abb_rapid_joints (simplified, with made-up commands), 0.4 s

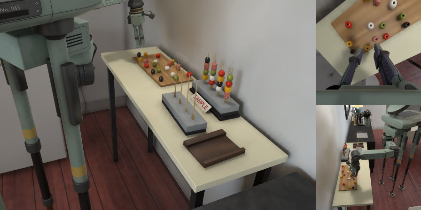R joints -65 105 86 79 70 90 42, 777 206 118, 8 -13 -99, -84 -53 0, 31. Torso joints 596. Base. Camera -249 -710 598, 67 52 -53, 63 -78 4
MoveAbsJ [-64.9,105.2,86.1,79.1,70.0,90.2,41.9], v10, fine, tool0;
g_MoveTo 31.0;
Set_torso [596.5];
Set_base [0.0,0.0,0.0];

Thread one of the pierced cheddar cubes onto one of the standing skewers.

MoveAbsJ [-61.3,104.3,91.8,78.3,75.3,91.0,45.3], v150, fine, tool0;
